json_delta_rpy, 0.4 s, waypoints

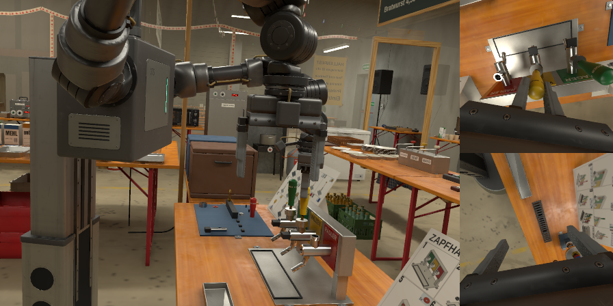R 437 -361 1170, 0 0 -100, 99 17 0, 110. L 541 136 1021, 0 0 -100, 19 98 0, 25. Base. Camera 409 -989 1287, -8 99 -15, 99 9 7

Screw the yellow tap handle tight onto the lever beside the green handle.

{"right": {"position": {"x": 0.0, "y": 0.1, "z": 0.0}}, "left": {"position": {"x": 0.2, "y": -0.1, "z": -3.0}, "rotation": {"roll": 0.1, "pitch": 0.1, "yaw": -37.7}, "grip": 0.16}, "base": {"forward": 0.0, "left": 0.1, "turn_left": 0.0}}
